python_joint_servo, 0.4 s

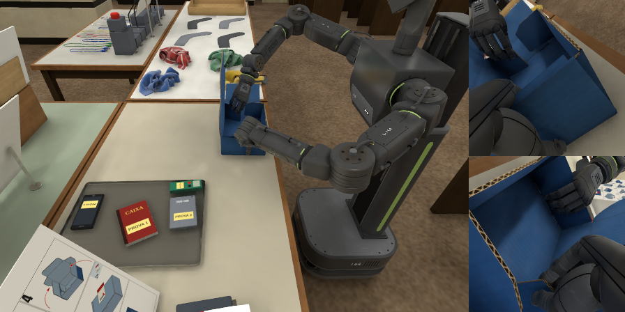R joints 111 44 -127 101 117 -24 -53, 555 -130 53, 37 -2 -93, 11 99 2, 0, tips 14 33 103, 18 44 106, 4 41 103, -10 41 100, -23 40 92. L joints 78 41 -86 87 113 -54 -51, 527 85 19, 0 -10 -100, -7 99 -10, 5, tips 15 -28 104, 17 -45 104, 4 -47 104, -11 -49 102, -24 -50 92. Torso joints 565. Base. Camera 596 845 642, -2 -76 -65, -100 2 1
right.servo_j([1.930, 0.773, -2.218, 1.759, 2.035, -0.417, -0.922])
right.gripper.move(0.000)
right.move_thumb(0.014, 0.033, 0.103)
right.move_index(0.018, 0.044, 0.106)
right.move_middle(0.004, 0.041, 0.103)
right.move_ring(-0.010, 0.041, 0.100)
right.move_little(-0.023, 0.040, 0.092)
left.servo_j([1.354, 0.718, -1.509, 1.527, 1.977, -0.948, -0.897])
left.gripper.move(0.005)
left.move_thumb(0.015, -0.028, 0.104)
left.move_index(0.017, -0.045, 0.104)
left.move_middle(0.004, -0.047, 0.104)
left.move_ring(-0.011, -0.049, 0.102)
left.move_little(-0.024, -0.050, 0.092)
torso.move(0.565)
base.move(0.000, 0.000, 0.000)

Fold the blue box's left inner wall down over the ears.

right.servo_j([1.906, 0.765, -2.214, 1.742, 2.042, -0.419, -0.937])
right.move_thumb(0.017, 0.062, 0.087)
right.move_index(0.016, 0.023, 0.096)
right.move_middle(0.004, 0.036, 0.101)
left.servo_j([1.341, 0.712, -1.502, 1.503, 2.002, -0.965, -0.900])
left.gripper.move(0.000)
left.move_thumb(0.017, -0.060, 0.089)
left.move_index(0.017, -0.033, 0.099)
left.move_middle(0.004, -0.042, 0.102)
left.move_ring(-0.011, -0.046, 0.101)
left.move_little(-0.024, -0.048, 0.092)
torso.move(0.564)
